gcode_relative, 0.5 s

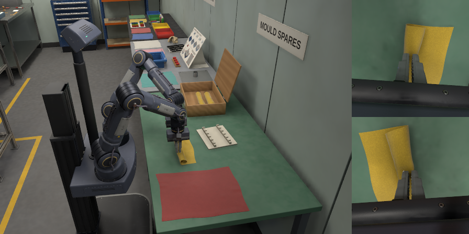R 408 -96 37, 1 0 -100, -100 -5 -1, 4. L 410 21 46, 0 0 -100, 100 5 0, 5. Base. Camera 292 -1295 948, 8 86 -51, 99 -10 -2

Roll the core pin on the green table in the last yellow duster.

T1 G91 G1 X2.5 Y0.1 Z0.4 A0.0 B0.0 C0.0 S7.0
T2 G91 G1 X-2.0 Y0.1 Z-13.6 A0.0 B0.0 C0.0 S7.3
